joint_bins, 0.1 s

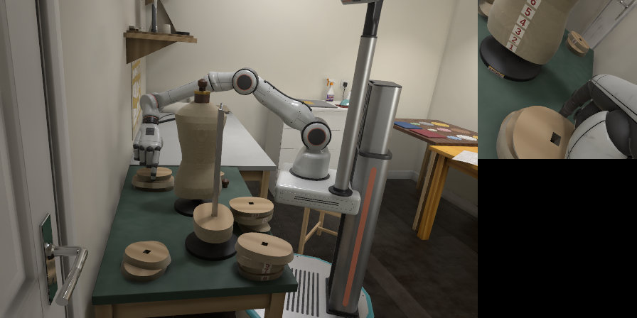R joints -5 53 61 8 96 -146, 687 183 68, -1 1 -100, -35 94 2, 67, tips 21 5 177, 21 126 178, 9 62 98, -14 57 88, -30 57 79. Torso joints 445. Base. Camera 102 1449 608, 17 -93 -32, -97 -21 8

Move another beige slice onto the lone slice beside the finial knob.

131 116 145 135 118 135 97 128 128 128 128 128 128 128 128 127 128 128 127 127 128 127 128 128 128 128
